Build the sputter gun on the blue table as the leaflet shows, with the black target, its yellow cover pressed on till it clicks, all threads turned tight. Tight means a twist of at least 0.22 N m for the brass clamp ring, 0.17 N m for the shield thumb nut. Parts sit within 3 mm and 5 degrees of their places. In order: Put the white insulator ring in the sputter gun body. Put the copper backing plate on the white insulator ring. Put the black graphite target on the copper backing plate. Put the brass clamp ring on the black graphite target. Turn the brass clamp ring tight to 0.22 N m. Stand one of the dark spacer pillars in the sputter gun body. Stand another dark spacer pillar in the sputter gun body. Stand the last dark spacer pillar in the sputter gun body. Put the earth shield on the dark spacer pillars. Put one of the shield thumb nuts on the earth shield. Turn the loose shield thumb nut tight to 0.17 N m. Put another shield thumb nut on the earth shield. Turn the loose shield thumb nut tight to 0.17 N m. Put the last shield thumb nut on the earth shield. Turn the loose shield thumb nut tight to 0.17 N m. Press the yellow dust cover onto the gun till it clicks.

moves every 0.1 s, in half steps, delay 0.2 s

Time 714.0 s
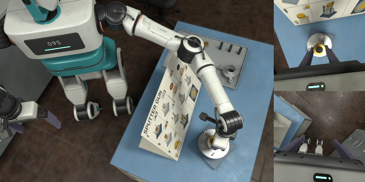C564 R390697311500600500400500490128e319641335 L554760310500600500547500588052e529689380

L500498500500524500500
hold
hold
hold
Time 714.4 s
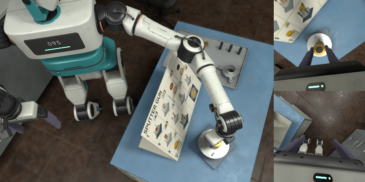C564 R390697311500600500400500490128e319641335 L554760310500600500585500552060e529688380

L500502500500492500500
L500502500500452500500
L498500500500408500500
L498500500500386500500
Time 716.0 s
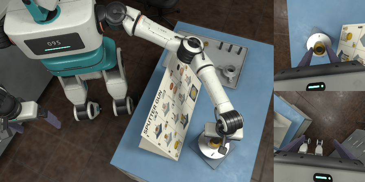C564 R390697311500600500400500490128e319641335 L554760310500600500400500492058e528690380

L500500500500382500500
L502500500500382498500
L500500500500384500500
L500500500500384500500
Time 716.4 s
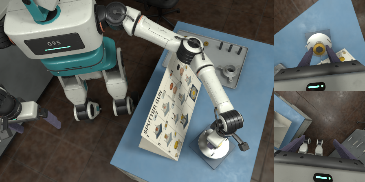C564 R390697311500600500400500490128e319641335 L554760310500600500443500418058e528691380

L500500500500392500482
L500500500500432500500
L500500500500476500500
hold
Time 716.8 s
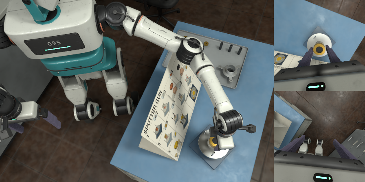C564 R390697311500600500400500490128e319641335 L554760310500600499519499402058e528692381

hold
L500500500500500500500
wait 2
L500500500500548500500
L500500500500598500500
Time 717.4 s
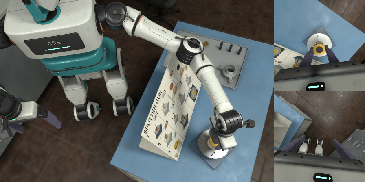C564 R390697311500600500400500490128e319641335 L554760310500600500524499403051e528692381

L500500500500616500500
L500500500500616500500
L500500500500618500500
L500500500500618500500
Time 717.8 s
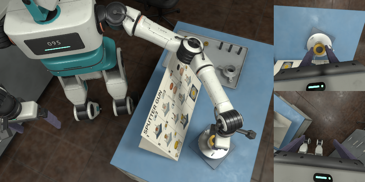C564 R390697311500600500400500490128e319641335 L554760310500600500457500410051e528691380

L500500500500616500500
L500500500500616500500
L500500500500618500500
L500500500500618500500
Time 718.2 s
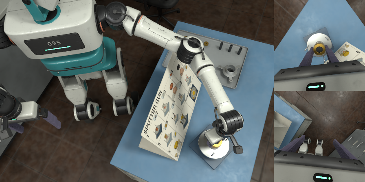C564 R390697311500600500400500490128e319641335 L554760310500600500403500476051e528690380

L500500500500616500500
L500500500498616500500
L500500500498618500500
L500500500500618500500
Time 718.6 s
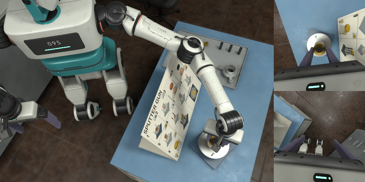C564 R390697311500600500400500490128e319641335 L554760310500600500419499559051e528690380

L500500500500616498500
L500500500500616498500
L500500500500610500500
L500500500500602500500
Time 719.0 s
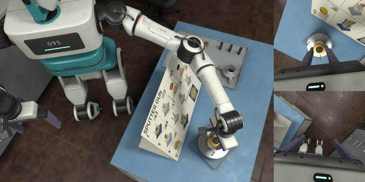C564 R390697311500600500400500490128e319641335 L554760310500600500494500600051e529689380

L500500500500594500500
L498500500500586500500
L500500500500572500500
L500500500500558500500
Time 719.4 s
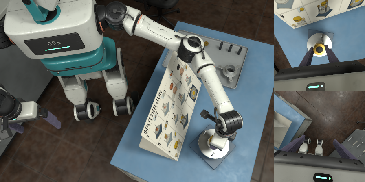C564 R390697311500600500400500490128e319641335 L554760310500600500563500578052e529688380

L500500500500536500500
hold
hold
L500500500500502500510
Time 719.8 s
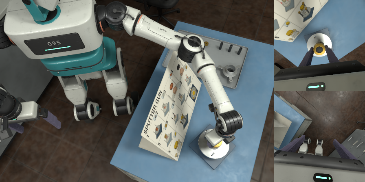C564 R390697311500600500400500490128e319641335 L554760310500600500585500553052e529688380

L500500500500502500507
hold
hold
hold
hold
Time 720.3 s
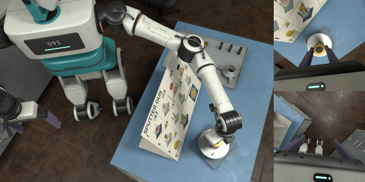C564 R390697311500600500400500490128e319641335 L554760310500600500585500552062e529688380

L500498500
L500484500
L500466502500498500500
L506438515500490500500
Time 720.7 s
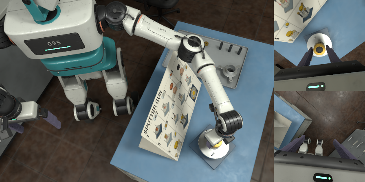C564 R390697311500600500400500490128e319641335 L554760310500600500585500552059e529688380

L514422533500478500475
L528444565500454500500
L539480596500434502500
L548504613500426502500
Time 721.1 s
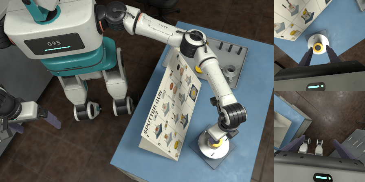C564 R390697311500600500400500490128e319641335 L556746315501600499578500562059e533683389

L547514613500424502500
L545518613500422502500
L545518613502422502500
L548518613502424502500
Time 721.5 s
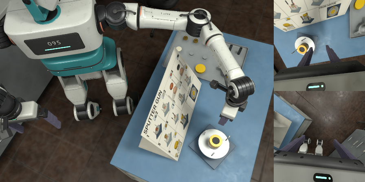C564 R390697311500600500400500490128e319641335 L566747339500600500533500594059e538677411

L547518611500424500500
L547516611500424500500
L547516611500424500500
L548518613500422500500
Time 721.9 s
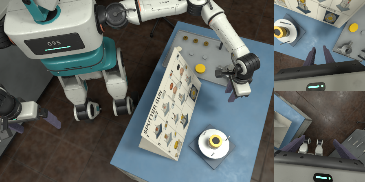C564 R390697311500600500400500490128e319641335 L576751363500600500475500597034e537667427

L548518613500422500500
L547516611500424500500e490484531
L547516611500424500500e491494527
L545518611500424500500
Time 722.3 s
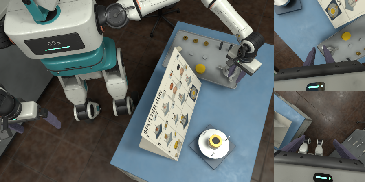C564 R390697311500600500400500490128e319641335 L587755388500600500426500567034e534661435

L546518613500424500500
L547516611500424500500
L547518609502426500500
L542522600502432500500
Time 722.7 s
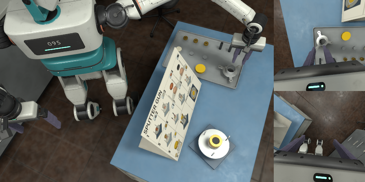C564 R390697311500600500400500490128e319641335 L597759413500600499401500515034e533662438

L536522584502442500500
L522524554502464500500
L513524523502486498500
L505518507502496498500
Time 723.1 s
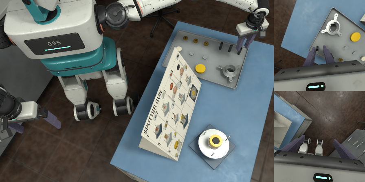C564 R390697311500600500400500490128e319641335 L605763432499600499405499467034e535670433

hold
hold
hold
L500510502
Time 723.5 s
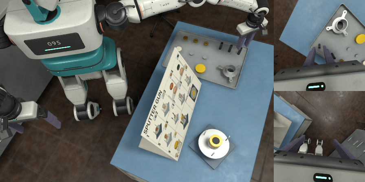C564 R390697311500600500400500490128e319641335 L606766434500600500407500464034e536672432

L500518502
L500522500
L500520498
L500522498e506520465
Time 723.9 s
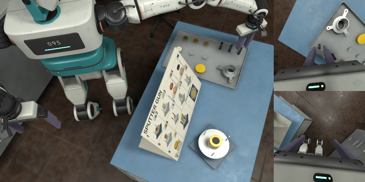C564 R390697311500600500400500490128e319641335 L606769434500600500407500464034e536674430

L502520500e508522451
L502520502e505528459
L498518502e502522480
L500508500498500500500
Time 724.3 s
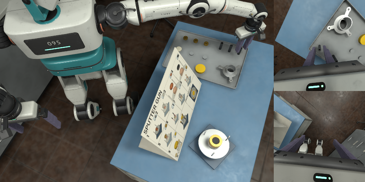C564 R390698311500600500400500490128e319641335 L606774434500600501407500464034e537678422

hold
L500500500500500500466
hold
hold
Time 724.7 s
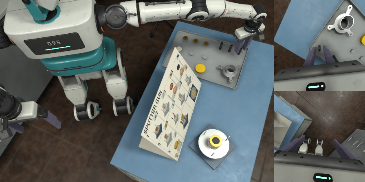C564 R390698311500600500400500490128e319641335 L606775434500600500407500464034e537680421

hold
hold
hold
hold
hold
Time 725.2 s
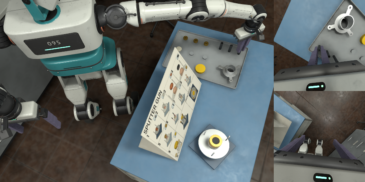C564 R390697311500600500400500490128e319641335 L606775434500600500407500464013e537680421

L500484500e500478518
L498466500e498460536
Re502498500 L495452495e493450545
L495448489e493450543
L494446481500502500500e489452540
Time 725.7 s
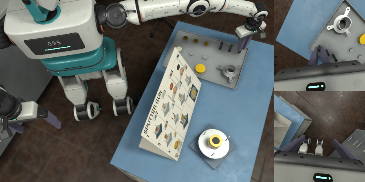C564 R390697311500600500400500490128e319641335 L605769434500600500407500464013e537672428

L478456448e488446532
L464466414500506500500e486440520
L457474390500508500500e489452507
L454478385498508500500
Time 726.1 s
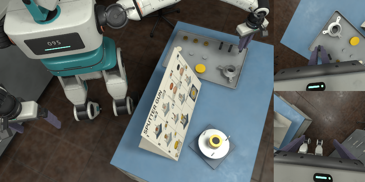C564 R390697311500600500400500490128e319641335 L601760423500600501406500466013e534660434

L454480385498508502500
L454480387498508502500
L452482387498506502500
L452482387498506500500
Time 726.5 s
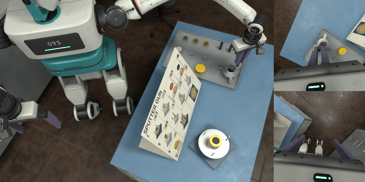C564 R390697311500600500400500490128e319641335 L591755398500600501404500472013e533655432

L452482387498508500500
L452482387498508500500e513534476
L454482387500508502500e516554468
L454480387500508500500e516564462
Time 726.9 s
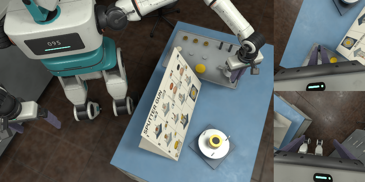C564 R390697311500600500400500490128e319641335 L581751374500600500403500477013e535658427

L455482389500506500500
L454480387498506500500
L455484389498508500500
L454482387500508500500
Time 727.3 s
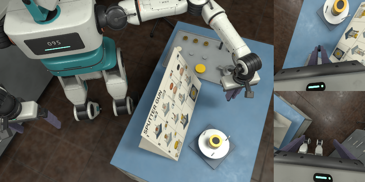C564 R390697311500600500400500490128e319641335 L571746349500600500402500482013e538674416

L454482387500506500500
L454480385500506498500
L454482387500508498500
L454482387500508498500
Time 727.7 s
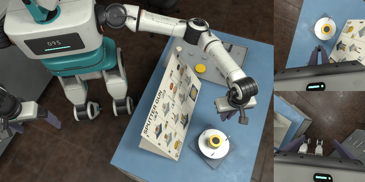C564 R390697311500600500400500490128e319641335 L561742324499600500401499487013e533689392

L457484392498508498500
L460490400498508498500
L474504433
L488518465
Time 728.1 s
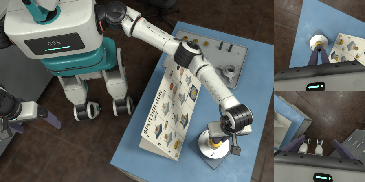C564 R390697311500600500400500490128e319641335 L552739301499600500400499493013e522686368

L499518490
hold
L502502500
hold
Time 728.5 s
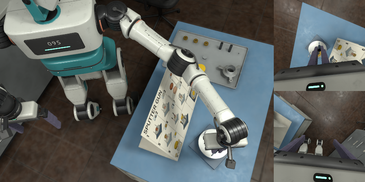C564 R390697311500600500400500490128e319641335 L550742297500600500400500494013e519686364

hold
L500508500
L502514500
L502520498
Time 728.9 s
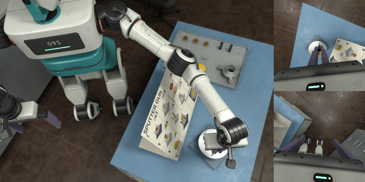C564 R390697311500600500400500490128e319641335 L550742297500600500400500494013e519686364

L500524498
L500538498
L500552500
L500560500
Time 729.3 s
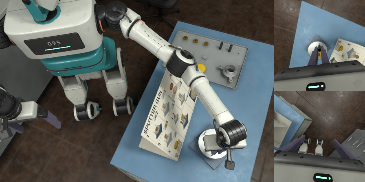C564 R390697311500600500400500490128e319641335 L550748297500600500400500494013e518688364

L500556498
L500540498
L500524498
L500512498
